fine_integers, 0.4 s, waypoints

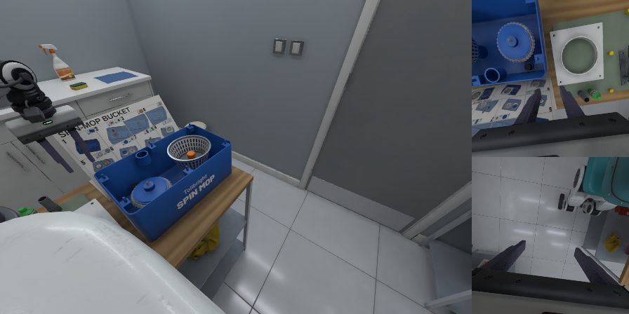R 301 -301 321, 0 0 -100, 0 100 0, 128. L 193 683 204, 0 0 -100, -100 4 0, 49. Base. Head 34 40. Camera 140 48 568, 63 43 -65, 56 -83 0
30080,-30073,32128,-1,-31405,25,12800,19321,68334,20438,-21700,22670,-51,4889,0,0,0,5990,7013

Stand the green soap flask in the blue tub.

30071,-30075,32141,-2,-31410,30,12800,8747,74710,16022,-26571,16702,34,4889,-1,0,0,5984,7013
